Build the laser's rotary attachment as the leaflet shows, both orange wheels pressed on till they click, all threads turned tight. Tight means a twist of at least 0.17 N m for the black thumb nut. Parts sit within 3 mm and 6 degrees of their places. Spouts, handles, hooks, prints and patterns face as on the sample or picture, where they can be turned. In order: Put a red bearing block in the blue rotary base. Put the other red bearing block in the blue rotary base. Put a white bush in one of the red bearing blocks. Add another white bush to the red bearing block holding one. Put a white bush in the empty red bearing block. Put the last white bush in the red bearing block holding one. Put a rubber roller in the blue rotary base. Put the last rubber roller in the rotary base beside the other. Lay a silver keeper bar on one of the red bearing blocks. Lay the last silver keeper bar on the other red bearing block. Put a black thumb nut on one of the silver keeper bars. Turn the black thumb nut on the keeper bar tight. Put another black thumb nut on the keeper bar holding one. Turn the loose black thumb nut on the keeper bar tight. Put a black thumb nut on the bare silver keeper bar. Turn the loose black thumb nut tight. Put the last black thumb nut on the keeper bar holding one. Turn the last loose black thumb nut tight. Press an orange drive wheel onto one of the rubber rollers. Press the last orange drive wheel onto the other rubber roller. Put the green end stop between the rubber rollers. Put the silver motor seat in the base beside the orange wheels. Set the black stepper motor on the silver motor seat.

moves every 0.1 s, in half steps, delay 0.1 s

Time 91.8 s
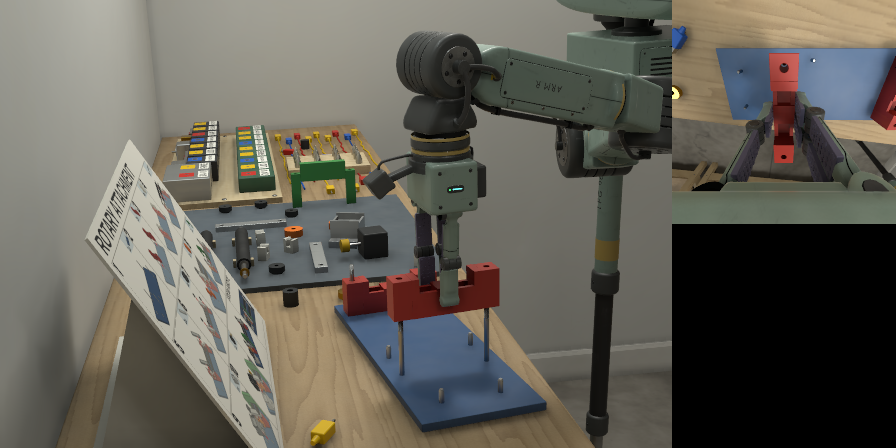C517 R530596491500600500475500597024e601560540

R500510500
R500510500
R500508500
R500508500
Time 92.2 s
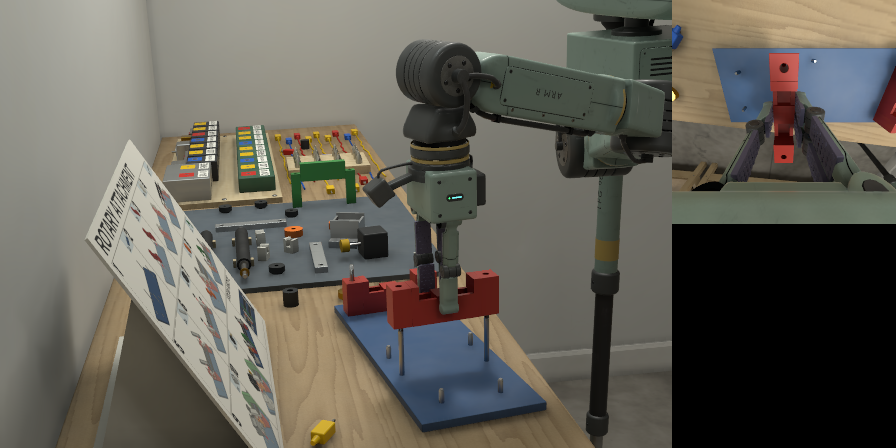C517 R529598491500600500475500597024e602561540

R500510500
R500510500
R500508500
R500510500
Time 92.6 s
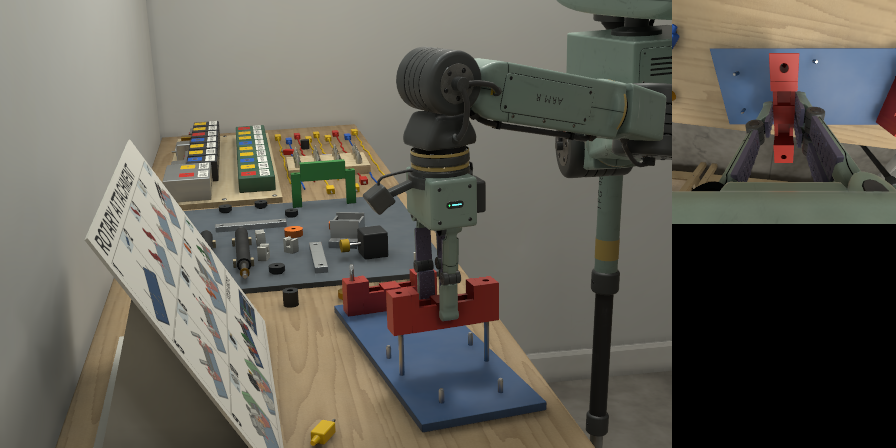C517 R529600491500600499475501597024e602562539

R500500500
hold
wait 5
R502500501
hold
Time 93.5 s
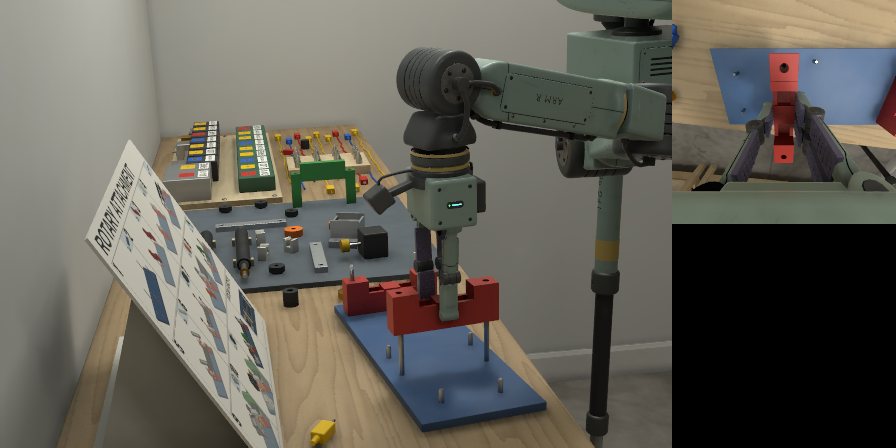C517 R529600491500600500475500597024e602562539

hold
R502500501
R500504500
R500506500
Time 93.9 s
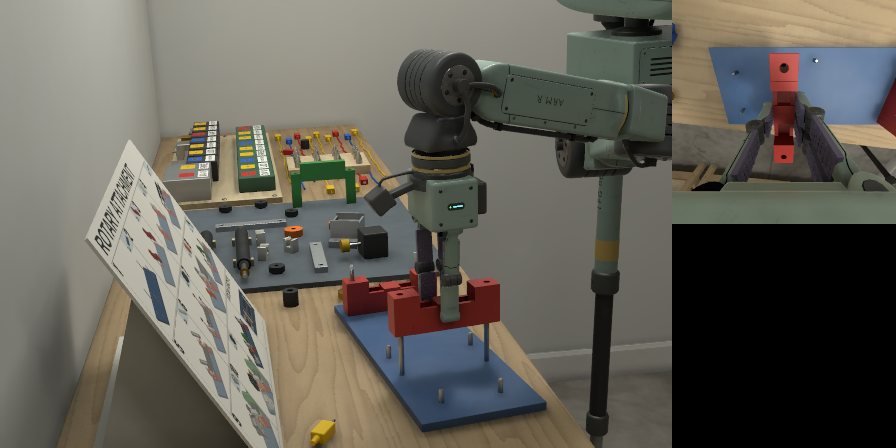C517 R530601491500600500475500597024e603562539

R500504500
R500500500
hold
hold
R500516500
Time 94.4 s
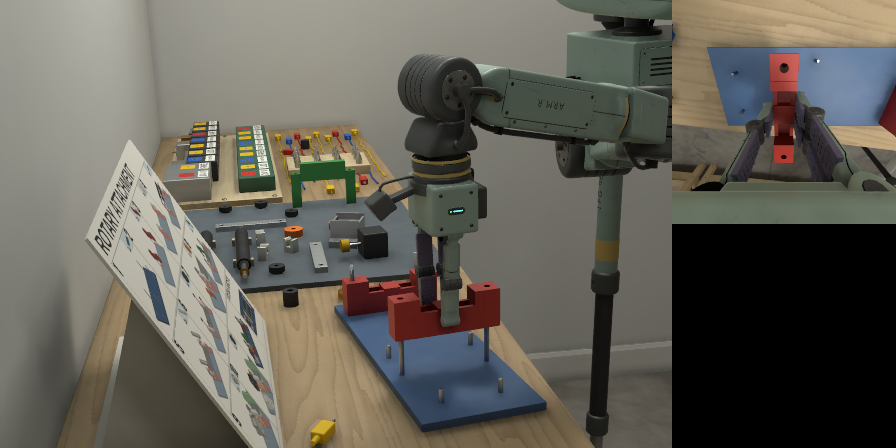C517 R530602491500600500475500597024e603563539

R500536500
R500550500
R500548500
R500534500
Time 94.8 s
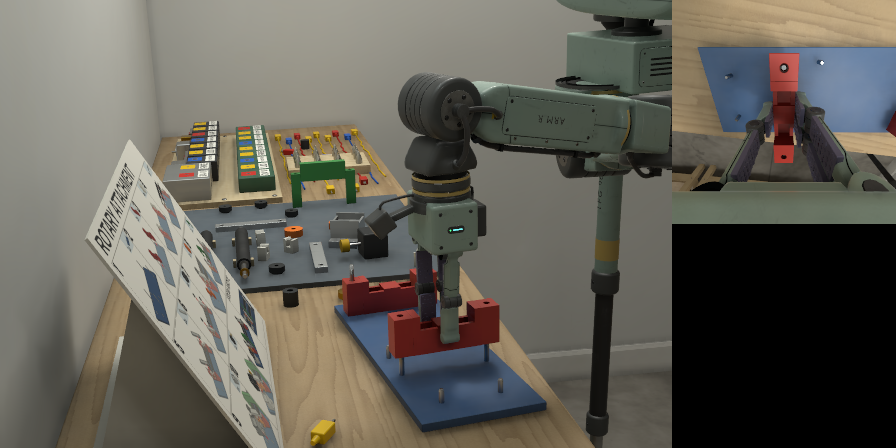C517 R530609491500600500475500597024e605567538

R502520501
R502506501
R500500500
hold
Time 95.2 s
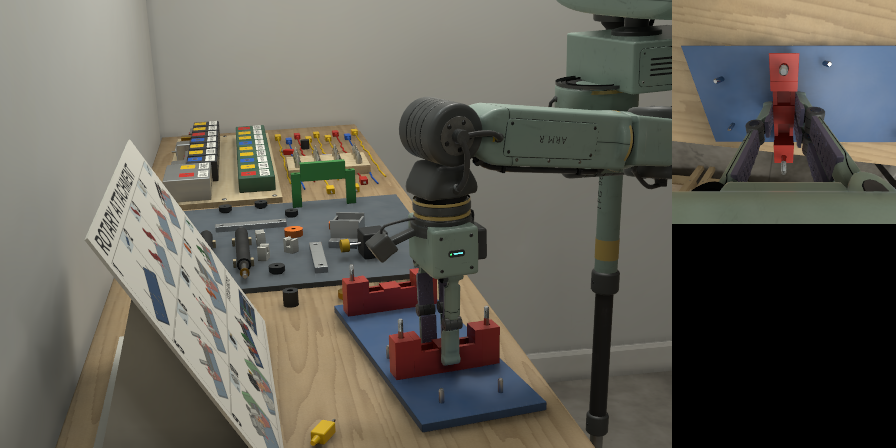C517 R530613491500600500475500597024e605569538

hold
R500502500500500500514
hold
hold
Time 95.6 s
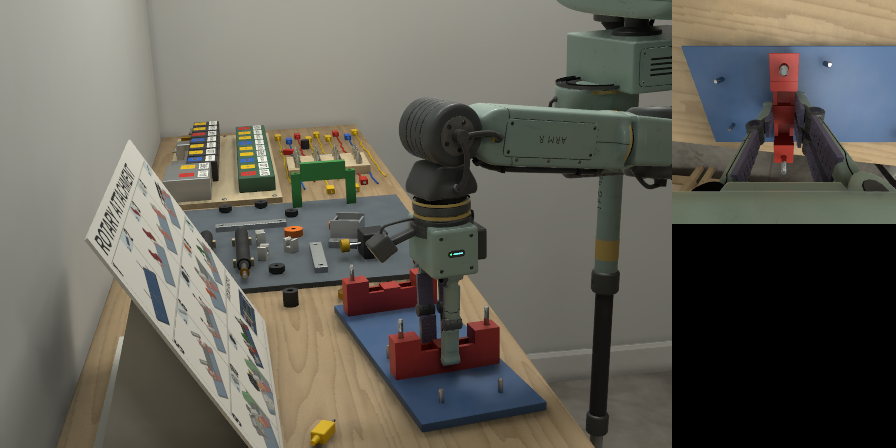C517 R530613491500600500475500597026e605569538

hold
hold
hold
R500496500
R500474500
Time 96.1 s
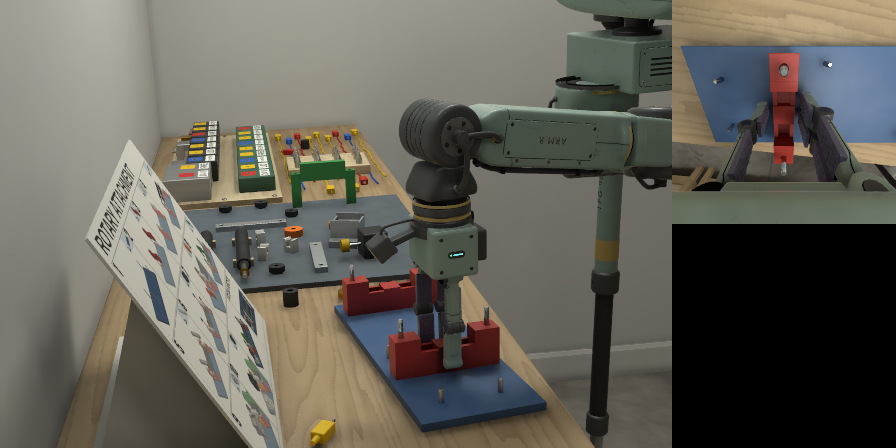C517 R530614491500600500475500597038e605569538

R500450504500498500500
R499428522500494500500
R501424542500486500500
R501440572500478500500
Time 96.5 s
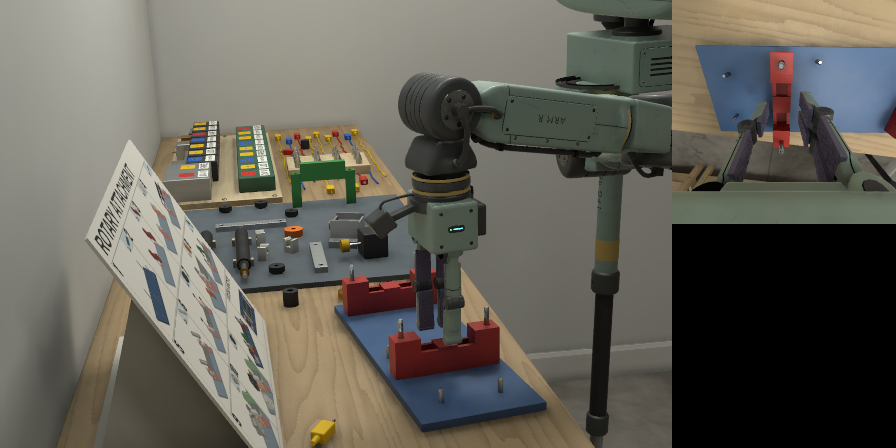C517 R529602494500600500472500596038e605562539

R500464596500470500492
R499484608502468501500
R500492611502466501500
R500498611503466499500
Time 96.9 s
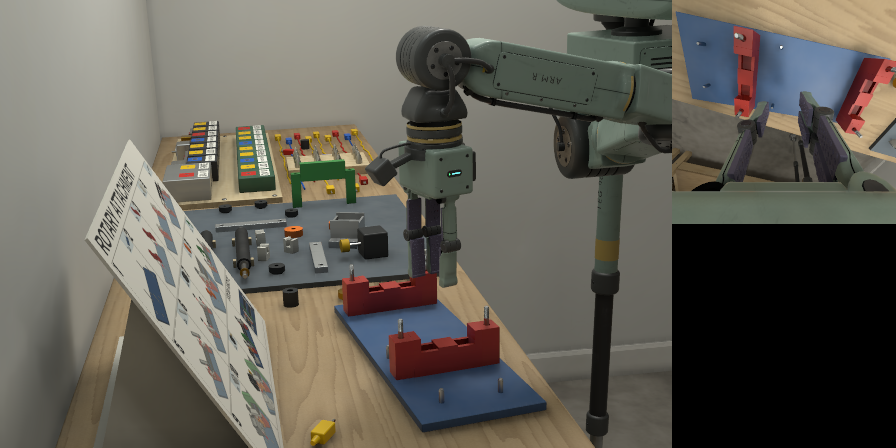C517 R530595514500600499452501588038e614557541

R501500614503466499500
R498500615503466499500
R500500611502466501500
R498500615502464501500
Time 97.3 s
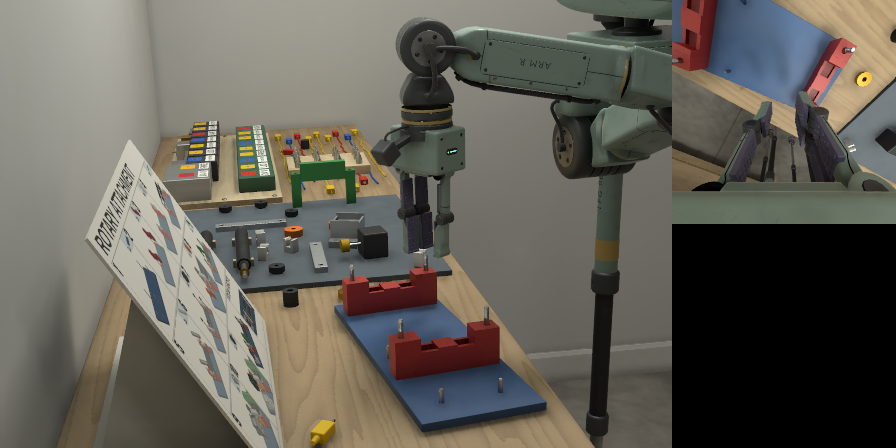C517 R529595537500600499433501574030e618552543

R500502616503464499500e497492503
R499506613503466499500e485508494
R499512608504468502500e484502497
R499520598502470501500
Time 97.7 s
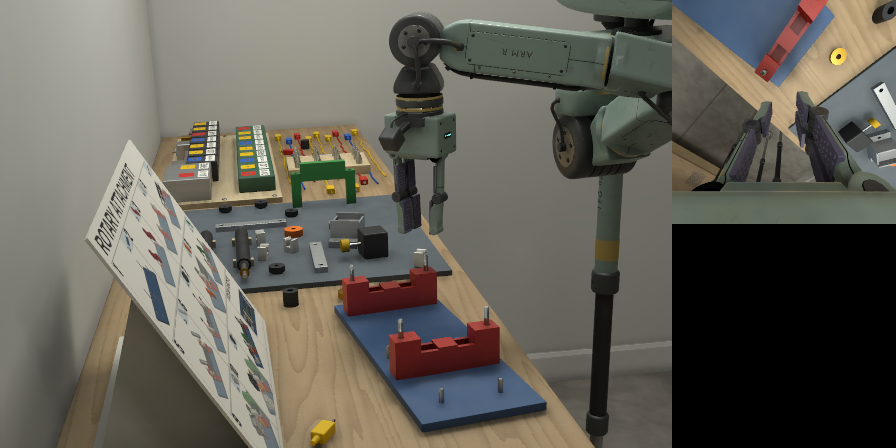C517 R529596561500600499416501555030e616551544

R499528582503474499500e477504497
R497538566503480499500e473526486
R498546549502486501500e480532485
R499546528502492501500
